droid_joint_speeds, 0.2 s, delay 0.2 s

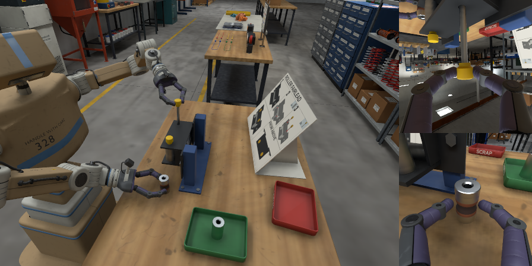R joints 114 26 -129 112 -4 -56 -145, 595 -110 30, 91 30 -28, 31 -95 0, 37, tips 0 -26 146, 0 28 146. L joints 108 36 -62 87 -60 0 9, 589 112 241, 62 -67 -41, 73 68 0, 19, tips 0 17 145, 0 -18 146. Torso joints 322. Base. Camera 816 -610 627, -16 80 -57, 98 21 3

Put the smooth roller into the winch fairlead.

[0.19, 0.11, 0.32, 0.15, -0.66, 0.08, 0.38, 0.42, 0.000, 0.000, 0.000, 0.000, -0.005, 0.002, 0.00, 0.00, 0.00, 0.00, 0.00, 0.00, 0.00, 0.97, 0.000, 0.000, 0.000, 0.000, 0.000, 0.000, 0.000, 0.000, 0.000, 0.00]
